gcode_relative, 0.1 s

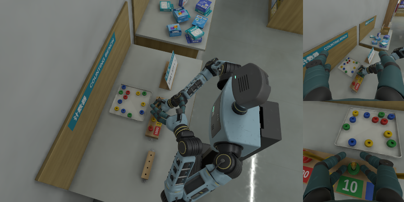R 431 -159 65, 69 10 -72, 14 -99 0, 30, tips 19 -24 131, 19 22 130, -19 25 131, -19 -25 131. L 359 58 574, 47 -82 -33, -88 -48 -7, 112, tips 19 66 131, 19 -66 131, -19 -66 131, -19 66 131. Base. Camera 372 475 1399, 6 -46 -89, -98 -19 3

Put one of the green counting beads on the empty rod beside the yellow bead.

T1 G91 G1 X0.0 Y-0.2 Z13.5 A0.0 B0.0 C0.0 S40.1
